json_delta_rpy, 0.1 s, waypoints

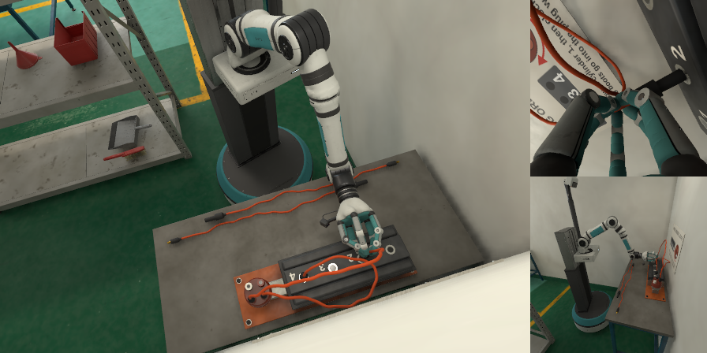R 806 -71 1002, 94 -35 3, 35 94 -2, 9, tips 0 -7 141, 10 -8 144, 9 11 144, -11 11 146, -10 -7 144. Base. Camera 853 -335 1828, -42 16 -89, 52 85 -9

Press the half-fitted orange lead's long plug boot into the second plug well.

{"arm": {"position": {"x": 0.0, "y": 0.0, "z": -15.0}, "rotation": {"roll": 0.2, "pitch": 0.1, "yaw": 0.0}, "grip": 0.00, "thumb": {"thumb_x": 0.0, "thumb_y": 3.6, "thumb_z": -1.7}, "index": {"index_x": -13.3, "index_y": 8.3, "index_z": -9.5}, "middle": {"middle_x": -10.2, "middle_y": -13.2, "middle_z": -9.5}, "ring": {"ring_x": 13.4, "ring_y": -14.1, "ring_z": -11.6}, "little": {"little_x": 12.4, "little_y": 8.3, "little_z": -9.5}}, "base": {"forward": -0.2, "left": 0.0, "turn_left": 0.0}}
